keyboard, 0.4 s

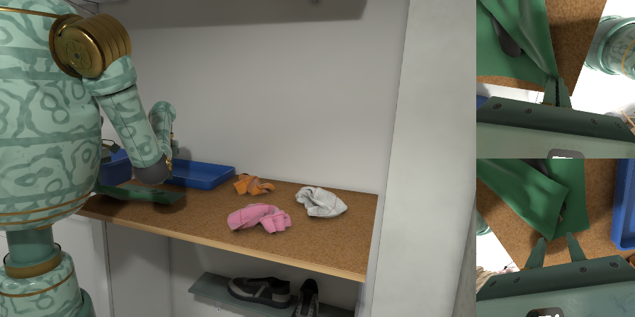R -242 356 1112, 0 100 1, 44 -1 90, 40. L -464 381 1087, 1 100 0, -44 0 -90, 3. Base. Camera 440, 0 25 97, 100 -1 0

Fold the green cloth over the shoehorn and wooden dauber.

R> a1 L> s1 z2
